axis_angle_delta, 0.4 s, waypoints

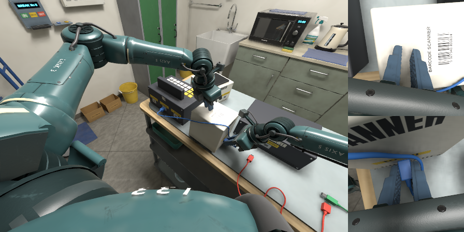R 502 -2 57, 14 50 -86, 96 -27 0, 17. L 531 122 184, 30 -19 -93, -53 -84 0, 14. Base. Head 30 45. Camera 99 40 540, 62 35 -71, 50 -87 0

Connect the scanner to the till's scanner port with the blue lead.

right position: 0.0 -0.1 0.0; gripper: 3.2
left position: 0.0 0.1 -0.7; rotation: 0.29 0.96 0.02 0.4; gripper: 1.4
